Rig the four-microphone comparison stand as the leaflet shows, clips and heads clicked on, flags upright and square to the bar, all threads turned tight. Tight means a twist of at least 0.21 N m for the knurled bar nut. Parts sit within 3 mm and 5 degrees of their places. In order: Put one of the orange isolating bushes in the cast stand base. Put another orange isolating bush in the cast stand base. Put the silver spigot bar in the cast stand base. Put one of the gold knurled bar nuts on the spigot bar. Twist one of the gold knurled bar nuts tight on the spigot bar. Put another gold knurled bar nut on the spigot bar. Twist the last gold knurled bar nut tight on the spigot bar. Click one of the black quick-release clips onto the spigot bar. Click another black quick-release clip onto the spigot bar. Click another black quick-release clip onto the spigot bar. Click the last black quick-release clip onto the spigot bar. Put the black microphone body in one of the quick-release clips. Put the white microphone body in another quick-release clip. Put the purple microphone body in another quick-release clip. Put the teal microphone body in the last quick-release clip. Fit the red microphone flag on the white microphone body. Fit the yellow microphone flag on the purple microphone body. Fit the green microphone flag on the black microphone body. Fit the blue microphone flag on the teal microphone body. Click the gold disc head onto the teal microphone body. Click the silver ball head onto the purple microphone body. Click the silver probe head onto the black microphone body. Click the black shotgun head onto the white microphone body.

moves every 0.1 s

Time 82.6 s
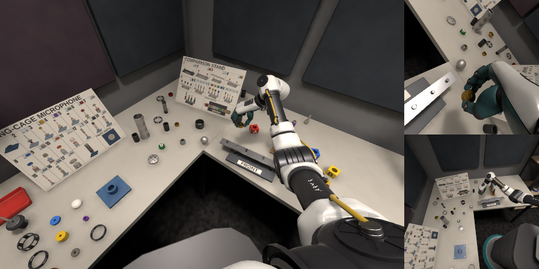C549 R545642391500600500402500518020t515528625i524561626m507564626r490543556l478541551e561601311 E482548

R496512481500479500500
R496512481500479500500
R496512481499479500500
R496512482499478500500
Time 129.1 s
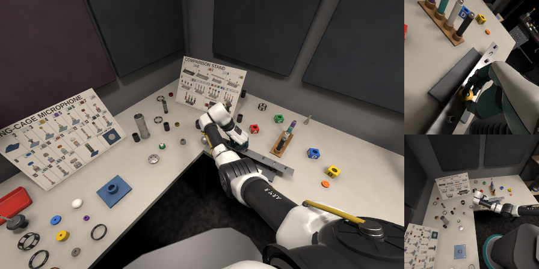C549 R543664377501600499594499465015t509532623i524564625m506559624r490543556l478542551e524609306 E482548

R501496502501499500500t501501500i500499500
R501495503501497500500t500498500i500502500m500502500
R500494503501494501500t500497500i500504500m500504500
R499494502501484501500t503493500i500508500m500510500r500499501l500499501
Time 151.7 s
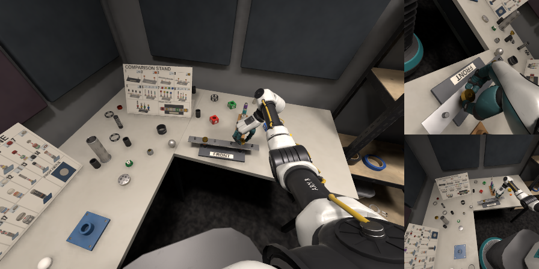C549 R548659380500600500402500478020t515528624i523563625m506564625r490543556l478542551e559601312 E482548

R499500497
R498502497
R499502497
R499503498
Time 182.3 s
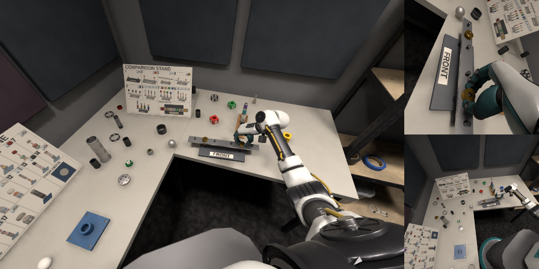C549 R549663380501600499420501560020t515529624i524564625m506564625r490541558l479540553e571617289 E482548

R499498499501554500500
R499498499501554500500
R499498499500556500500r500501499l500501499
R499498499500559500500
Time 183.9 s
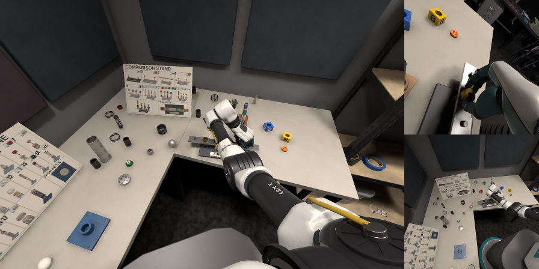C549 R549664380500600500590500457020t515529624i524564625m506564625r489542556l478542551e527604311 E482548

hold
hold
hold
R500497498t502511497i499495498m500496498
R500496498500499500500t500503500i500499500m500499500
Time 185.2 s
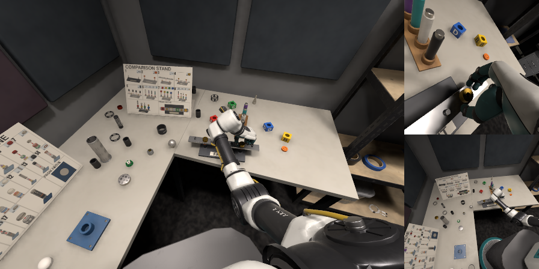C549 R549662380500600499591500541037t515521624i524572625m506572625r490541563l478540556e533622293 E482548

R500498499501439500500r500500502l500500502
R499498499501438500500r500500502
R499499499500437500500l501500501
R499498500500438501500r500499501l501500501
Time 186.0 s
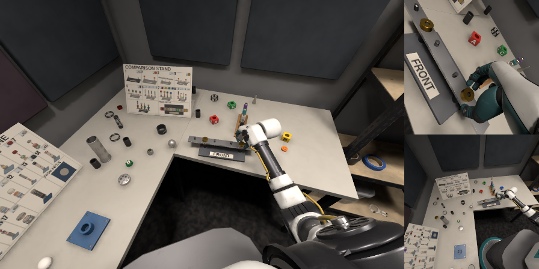C549 R549663380502600500457501590037t515521624i524572625m506572625r490540566l478539559e566624280 E482548

R500498500500445502500
R500498501499446502500
R500498500499447501500
R499497500499448501500
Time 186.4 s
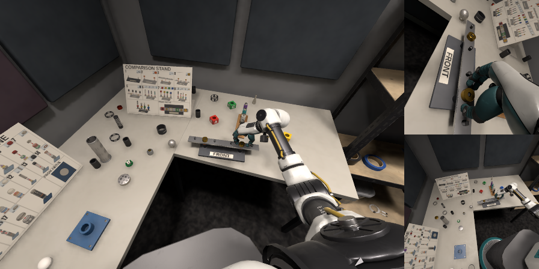C549 R549663380501600500408501540037t515521624i524572625m506572625r490541566l478539560e571615292 E482548

R499497500499451501500
R498497500499455501500
R498499499500463501500
R499501498500474500500
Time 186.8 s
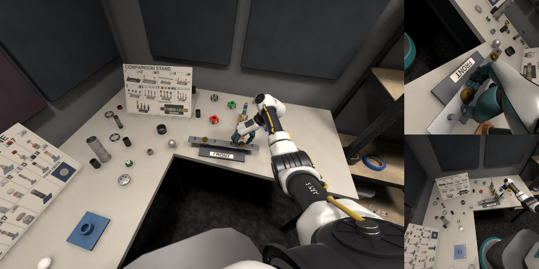C549 R549663380500600500401500486037t515521624i524572625m506572625r490541566l478539560e560604309 E482548

R499501497500486500500
hold
hold
hold
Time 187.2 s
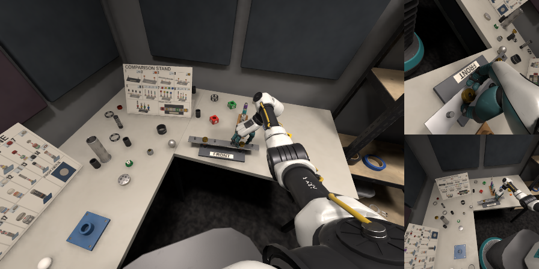C549 R549664380500600500402500478037t515521624i524572625m506572625r490541566l478539560e557600313 E482548

Rt500502500i500498500m500498500
Rt500504500i500496500m500495500
Rt500504500i500496500
Rt500504500i500496500m501495500
Rt500503500i500496500m501495500
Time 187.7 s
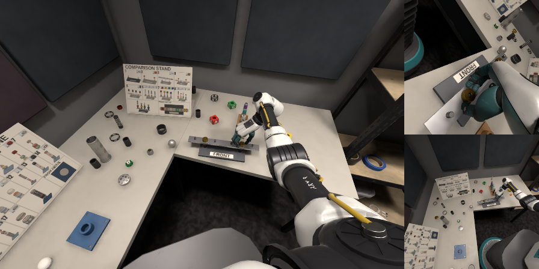C549 R549664380500600500402500478028t515525624i524568625m506567625r490541566l478539560e557600313 E482548

Rt500503500i500496500m500495500
Rt500503500i500496500m500498500
Rt500499500i500496500m500500499
R500498498t500501500i499500500m500498499
Rt501508498i499497499m500495498r500500499l501500499
Rt501513497i499495498m499492498r500500497l501500497
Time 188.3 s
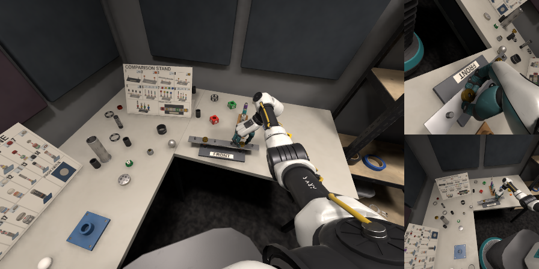C549 R549664380500600500402500478023t515526624i524565625m507565625r490540566l478539560e557600313 E482548

Ri499494498
Rr500500497
R500498498500510499500r500500497l501501497
R500498499500523499500t500512497i499494498m500492497
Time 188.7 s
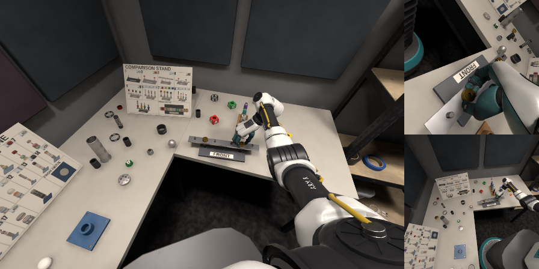C549 R549664380500600500402500481021t515528624i524564625m506564625r490540562l479539556e558601312 E482548

R501498498500538500500r500500497
R500498498500547500500t501514496i499493498m500491496r500501497l500500498
R500498498500552500500t502515496i499492498l500500498
R500498498501554500500m500490496r500501497l500500498
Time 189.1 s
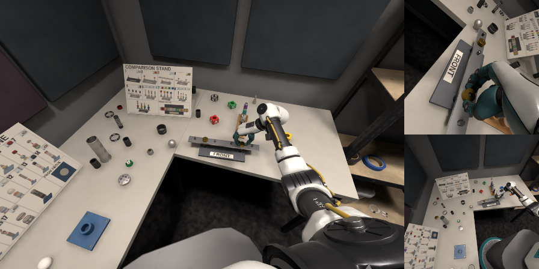C549 R549664380501600499407501536020t514529624i524564625m506564625r490541559l479540553e569613295 E482548

R500498498501554500500l500501498
R499498498501554500500t502514496r500501498
R499498498501554500500
R499498498501555500500
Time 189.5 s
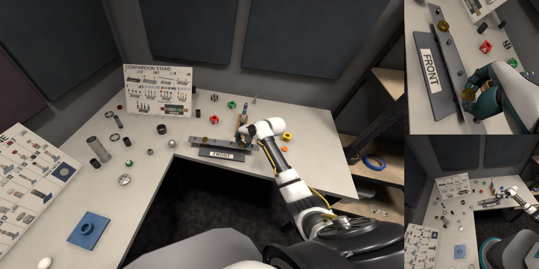C549 R549664380500600499453501588020t514529624i524564625m506564625r490542557l478541551e569622281 E482548

R500498499501557500500r500501499l500501499
R500498499500560499500
R500498499500562499500
R499498498500562499500
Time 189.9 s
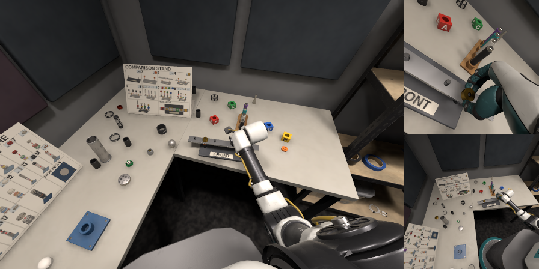C549 R549664380499600499527501596020t515529624i524564625m506564625r490543556l478542550e552628278 E482548

R500498498500562499500
R500498499500562499500
R500498499499562499500
R500497498499561499500
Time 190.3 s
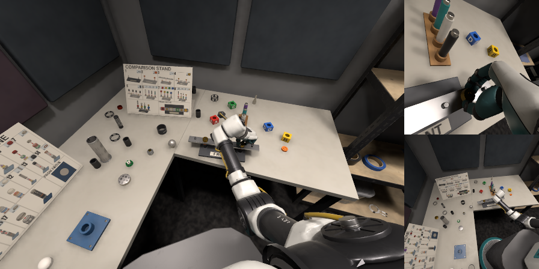C549 R549664380499600500589501546020t515528624i524564625m506563625r490543556l478542550e536624289 E482548

R500497498500560499500
R500497498500556499500
R500497498500549499500
R500497499500543500500
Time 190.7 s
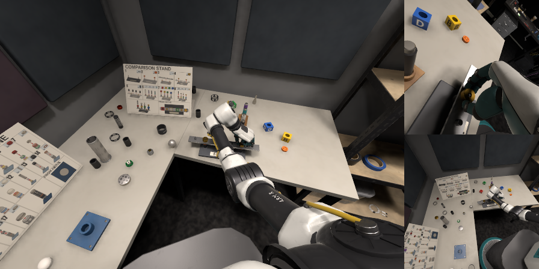C549 R549664380500600500597500475020t515528624i524563625m506563625r490543556l478542550e528610306 E482548

R500497498500531500500
hold
R500497498500504500500
hold
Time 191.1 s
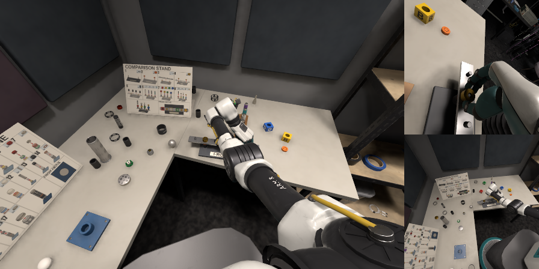C549 R549664380500600500586500450020t514528624i524563625m506563625r490543556l478542550e527601313 E482548

hold
Rt502510498i499496499m500495498
R499496498500499500500t500502500i500499500m500499500
R499495498500496500500t500499500i500502500m500502500
R499494498500490500500t500497500i500504500m500504500
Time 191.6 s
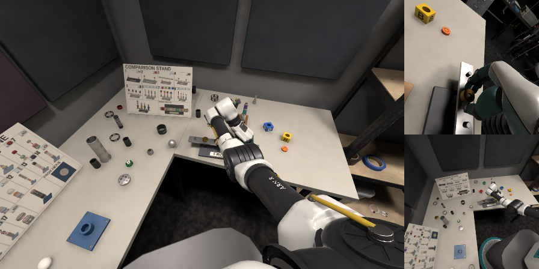C549 R549663380500600500587500451023t514526625i524564625m506564626r490543556l478542550e527602313 E482548

R499495499500476500500t500494500i500507500m500508500r500500501l500500501
R499497498500463500500t501494500i500507500m500508500r500500503l500499503
R499499498500452500500t501497500m500505500r500499504l501497504
R500499498501445500500r500498507l500499504
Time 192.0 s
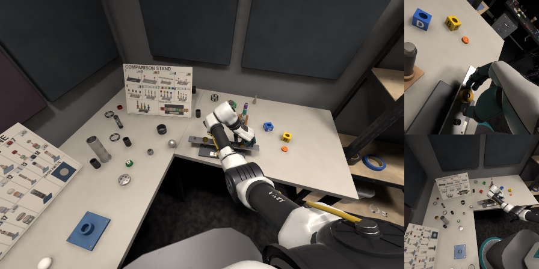C549 R549663380500600499600500491036t515520624i524571625m506572625r490542559l478540553e529614302 E482548

R500499499501441500500r500499504l500499502
R500498498500438500500t500501500r499501504l500500502
R499498499500438500500r500500502
R499498499500438500500r500500502l501500502
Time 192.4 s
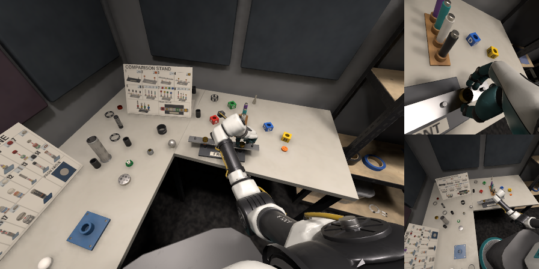C549 R549663380500600499577501564036t515521624i524572625m506572625r490542564l478540556e539626285 E482548

R499499499501438500500
R500498499501438501500r500499501l500500502
R500498499500438501500r500499501l500500502
R499498500500440501500
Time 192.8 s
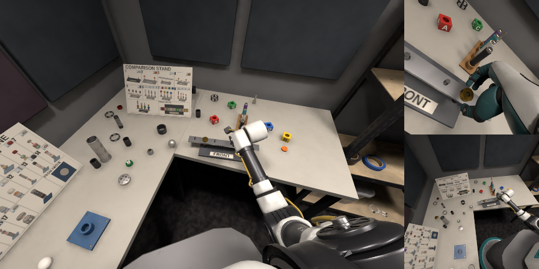C549 R549663380501600499505501600036t515521624i524572625m506572625r490540565l478539558e557627278 E482548

R499498500500442501500
R499499500500443501500
R500498500500445502500
R499498500499447502500
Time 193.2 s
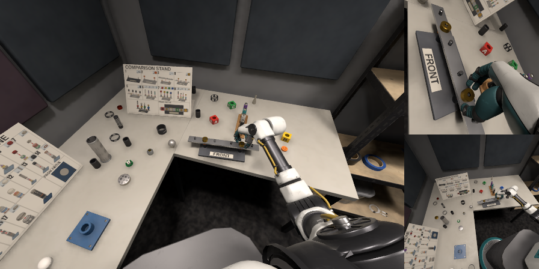C549 R549663380502600500436501576036t515521624i524572625m506572625r490540566l478540559e571620284 E482548

R500497500499447501500
R499497500499448501500
R500497500499450501500
R499498499499454501500
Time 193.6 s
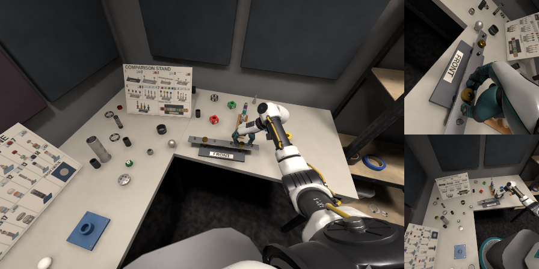C549 R549663380501600500402501518036t515521624i524572625m506572625r490540566l478540559e566610300 E482548

R498499499499463501500
R498501498499473500500
R498500497500485500500
hold
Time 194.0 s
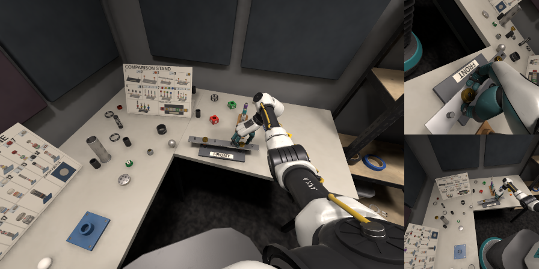C549 R549664380500600500402500480036t515521624i524572625m506572625r490540566l478540559e557601312 E482548

hold
R500498498
hold
Rt500501500m500499500
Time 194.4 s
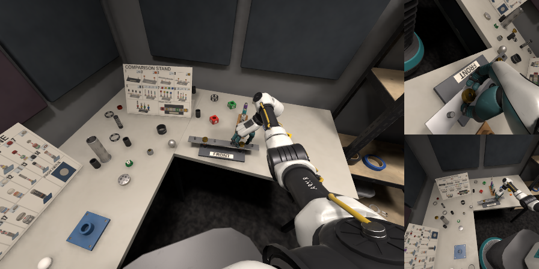C549 R549664380500600500402500479036t515521624i524572625m506572625r490540566l478540559e557601313 E482548

Rt500505500i500496500m500495500
hold
Rt500505500i500496500m500495500
Rt500504500i500496500m500495500
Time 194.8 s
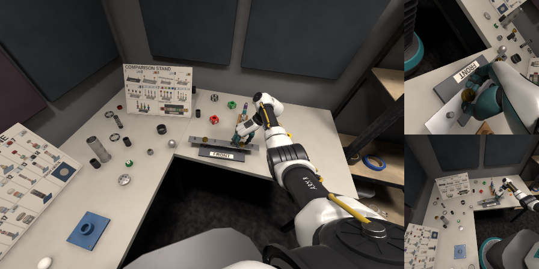C549 R549664380500600500402500479027t515526624i524568625m506567625r490540566l478540559e557601313 E482548

Rt500504500i500496500m500495500
Rt500499500i500496500m500495500
Ri499496500m500500499
Rt500505499i499499500m500497499
Rt501513497i499497499m500495498r500500498l501500499
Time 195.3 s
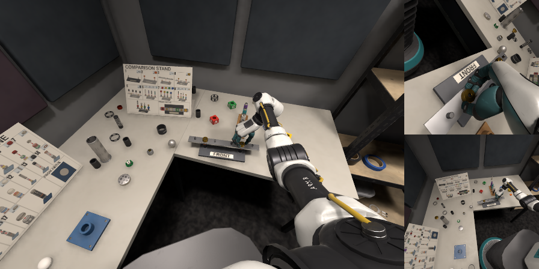C549 R549664380500600500402500479023t515527625i524564625m506565626r490540566l478540559e557601313 E482548

Rt501517496i499494498m500492497r500500497l501500497
R500498499500508500500t501513497i499495498m500493497
R500498499500520500500i499494498m500492497r500500497
R500498498500534500500r500500497l500500498
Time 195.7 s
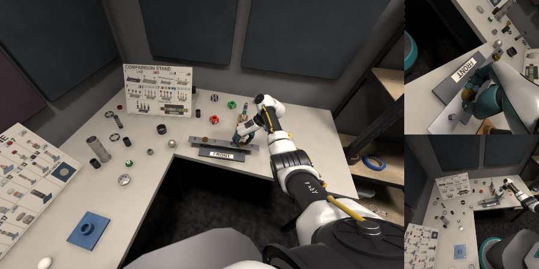C549 R549664380500600500400500495021t515528624i524564625m507564625r490540562l479540556e560604309 E482548

R500498498500545500500t501513496i499493498l500500498
R500498498500550500500t501516496i499492498m499490497r500500497l500501498
R499498498501553500500t502517495m499490496l500501498
R499498498501553500500m499489496r500501497l500501498
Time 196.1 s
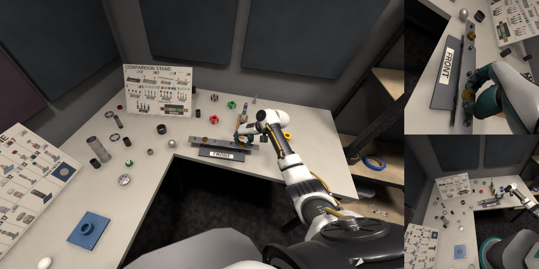C549 R549664380501600499417501556020t515529624i524564625m506565626r490540559l479541553e570615292 E482548

R499498499501554500500l500501498
R499498499500553500500l500501498
R499498499501554500500r499501499
R500498499501556499500
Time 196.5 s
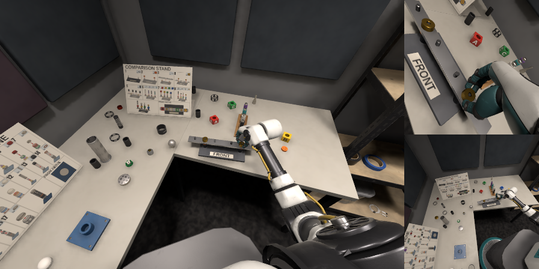C549 R549664380499600499473500596020t515529624i524564625m506564626r490541557l478542551e567624280 E482548

R500498499500559499500
R500498499500561499500r500501499
R500498499500561499500
R500498499500561498500
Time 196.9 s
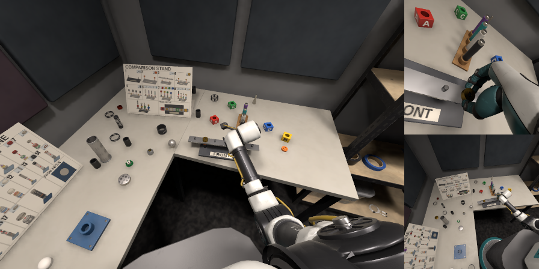C549 R549664380499600500549501587020t516529624i524564625m506564626r490542556l478542551e549629279 E482548

R500498499499561498500t500516495i498491497m500490496r500501499
R500498499499562499500
R500498498500560499500
R500497498500557499500
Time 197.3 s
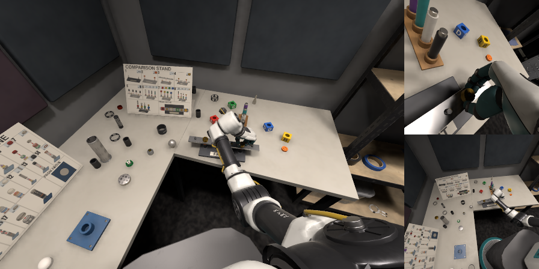C549 R549664380500600500597500526019t511529624i524563625m506563625r490543556l478542551e534623291 E482548

R500497498500552499500
R500497498500548500500t507517495i498493498
R499497499500542500500
R499497500500537500500t510516496m500494498
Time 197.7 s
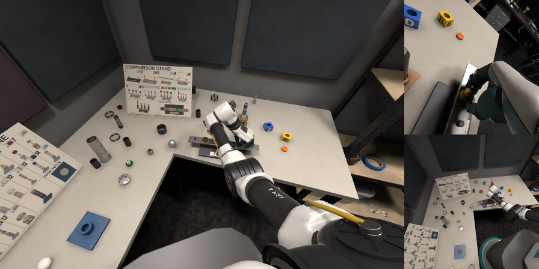C549 R549664380501600499594499467017t508530623i524563625m506560624r490543556l478542551e528610307 E482548

R499497500500528500500t512516496i499492498m500495498
R500497502501515500500
hold
Rt514514496i498490497
